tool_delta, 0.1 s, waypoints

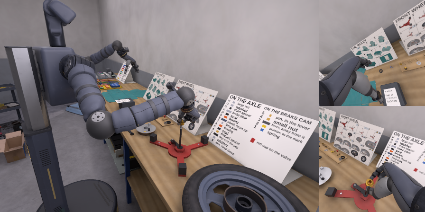R 117 349 756, -27 90 33, 77 0 64, 12, tips 15 28 124, 16 65 125, 7 45 62, -10 43 56, -22 42 50. L -216 204 1370, 0 100 0, -75 0 -67, 96, tips 15 12 123, 21 -106 124, 4 -106 125, -13 -107 122, -28 -104 102. Base. Camera 523, 1 34 94, 100 -2 0

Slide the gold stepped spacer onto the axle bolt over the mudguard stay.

R497500507501499499488t501513496i501488497m500500500r500499501l500500500 L500500500 B500500501
